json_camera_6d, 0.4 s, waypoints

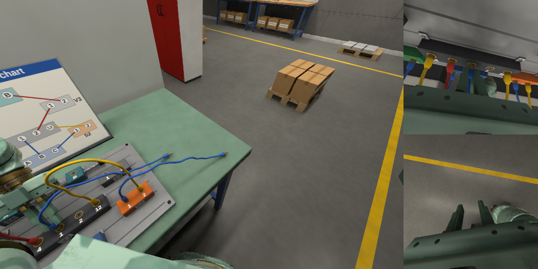R 455 149 301, 39 73 56, -38 68 -62, 34. L -388 228 375, 48 86 19, 73 -51 47, 13. Base. Head 12 47. Camera 501, 0 -68 -74
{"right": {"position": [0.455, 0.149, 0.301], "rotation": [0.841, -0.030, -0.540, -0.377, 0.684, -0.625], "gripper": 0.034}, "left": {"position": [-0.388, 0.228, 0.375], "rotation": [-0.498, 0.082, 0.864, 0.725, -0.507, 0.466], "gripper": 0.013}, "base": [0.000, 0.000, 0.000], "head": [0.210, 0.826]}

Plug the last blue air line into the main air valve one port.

{"right": {"position": [0.455, 0.149, 0.301], "rotation": [0.841, -0.031, -0.541, -0.377, 0.683, -0.625], "gripper": 0.034}, "left": {"position": [-0.389, 0.241, 0.387], "rotation": [-0.497, 0.073, 0.865, 0.725, -0.512, 0.460], "gripper": 0.000}, "base": [0.000, 0.000, -0.001], "head": [0.208, 0.826]}
